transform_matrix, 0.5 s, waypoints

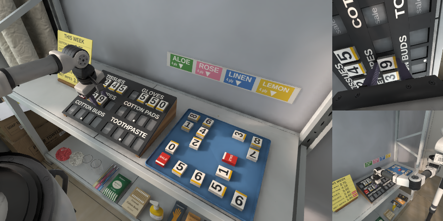R 689 398 80, 26 6 -96, -96 2 -26, 45. Base. Camera 277 -149 567, 66 36 -66, 50 -87 2
matrix: -0.004 -0.965 0.263 0.689 -0.998 0.019 0.056 0.398 -0.059 -0.262 -0.963 0.080; gripper: 0.045
base: 0.000 0.000 0.000

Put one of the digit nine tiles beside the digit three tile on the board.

matrix: -0.031 -0.953 0.302 0.691 -1.000 0.029 -0.012 0.399 0.002 -0.302 -0.953 0.073; gripper: 0.060
